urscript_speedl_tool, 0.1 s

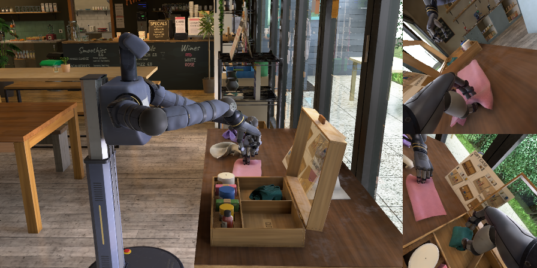R 175 538 1495, 1 100 0, 89 -1 45, 27, tips 15 26 124, 23 68 125, 6 67 125, -10 40 66, -22 40 59. L 212 722 1845, -4 95 -30, 14 30 94, 12, tips 15 -29 125, 24 -57 126, 6 -57 126, -10 -40 66, -22 -39 59. Base. Camera 743, 0 30 95, 100 2 0

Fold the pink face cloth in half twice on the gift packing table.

speedl(in_tool([0.000, 0.000, 0.000, 0.00, 0.00, 0.00]), a=5) # right
rq_move(184) # right
set_thumb([0.000, 0.000, 0.000]) # right
set_index([0.000, 0.000, 0.000]) # right
set_middle([0.000, 0.000, 0.000]) # right
set_ring([0.000, 0.000, 0.000]) # right
set_little([0.000, 0.000, 0.000]) # right
speedl(in_tool([0.000, 0.000, 0.000, 0.04, 0.00, 0.00]), a=5) # left
rq_move(255) # left
set_thumb([0.001, -0.014, -0.003]) # left
set_index([0.001, 0.014, -0.003]) # left
set_middle([0.001, 0.016, -0.001]) # left
set_ring([0.000, 0.000, 0.000]) # left
set_little([0.000, 0.000, 0.000]) # left
set_base([0.000, 0.000, 0.00])
